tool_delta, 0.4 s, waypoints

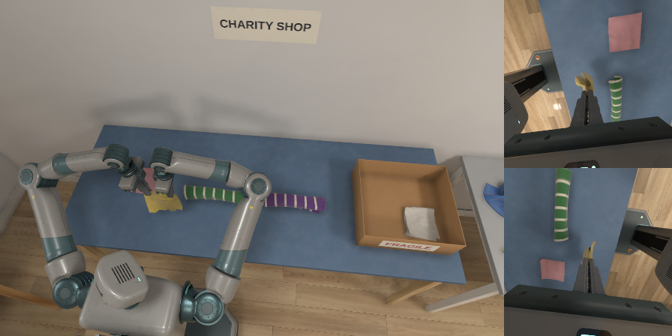R -353 1133 589, -12 99 2, -11 0 -99, 3. L -448 1133 598, 12 99 -1, 10 0 99, 3. Base. Camera 2245, -1 85 53, 100 2 0

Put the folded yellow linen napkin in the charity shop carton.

R500500500500500500503 L500500500500500500502 B501375500
